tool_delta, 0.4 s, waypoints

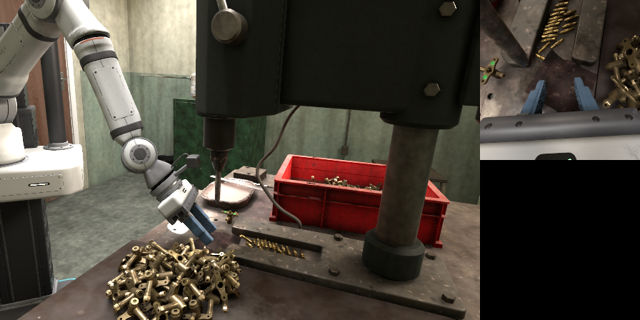R -54 340 645, 67 74 -4, -6 0 -100, 43. Camera 364, 1 26 97, 100 -5 0

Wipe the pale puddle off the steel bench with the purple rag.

R493500508
